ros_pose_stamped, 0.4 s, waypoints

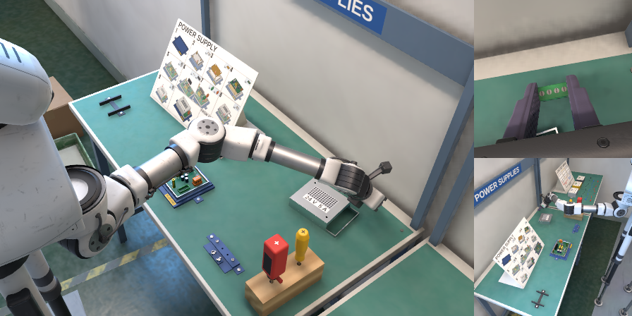R 990 -79 52, 62 10 -78, 15 -99 0, 30. Base. Camera 211 -682 1094, 35 62 -70, 87 -49 0
pose: {position: {x: 0.9900, y: -0.0791, z: 0.0521}, orientation: {x: -0.940, y: -0.070, z: -0.334, w: 0.027}}
gripper: {position: 0.0296}
base: {forward: 0.0000, left: 0.0000, turn_left: 0.000}

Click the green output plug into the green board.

pose: {position: {x: 0.9219, y: -0.0281, z: 0.1714}, orientation: {x: -0.927, y: -0.174, z: -0.326, w: 0.061}}
gripper: {position: 0.0000}
base: {forward: 0.0001, left: 0.0002, turn_left: 0.000}
